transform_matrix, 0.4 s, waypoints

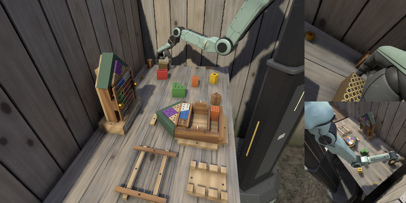R 638 277 65, 0 0 -100, 77 63 0, 62, tips 19 1 149, 20 112 150, 8 52 90, -13 48 79. Base. Camera -517 806 637, 76 -26 -59, -39 -92 -10
matrix: -0.633 0.774 -0.005 0.638 0.774 0.633 -0.001 0.277 0.002 -0.004 -1.000 0.065; gripper: 0.062; thumb: 0.019 0.001 0.149; index: 0.020 0.112 0.150; middle: 0.008 0.052 0.090; ring: -0.013 0.048 0.079
base: 0.000 0.000 0.000

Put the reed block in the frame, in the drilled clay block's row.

matrix: -0.633 0.774 -0.004 0.638 0.774 0.633 -0.002 0.277 0.002 -0.004 -1.000 0.065; gripper: 0.050; thumb: 0.019 0.011 0.149; index: 0.020 0.105 0.150; middle: 0.008 0.053 0.089; ring: -0.013 0.049 0.079
